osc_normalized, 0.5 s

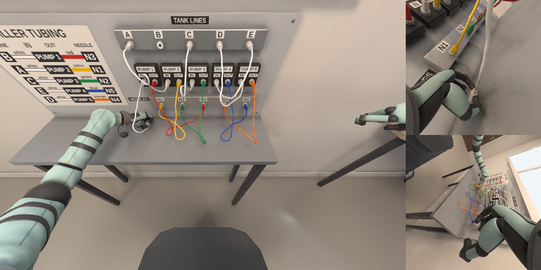R 363 -405 1132, 46 -12 -88, 26 97 1, 26, tips 13 13 91, 13 66 91, 5 37 62. L 623 277 871, 25 -15 -96, -71 65 -29, 2, tips 15 -28 90, 18 -48 92, 5 -38 53. Base. Head 0 43. Camera 138 -1 1367, 64 0 -77, 0 -100 0

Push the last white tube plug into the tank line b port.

[0.000, 0.000, 0.000, 0.000, 0.000, 0.000, 0.36, 0.000, 0.000, 0.000, 0.000, 0.000, 0.000, 0.000, 0.000, 0.000, -0.037, 0.099, 0.174, 0.008, 0.000, -0.007, 1.00, 0.000, 0.000, 0.000, 0.000, 0.000, 0.000, 0.000, 0.000, 0.000, 0.000, 0.000, 0.000, 0.000, 0.000]
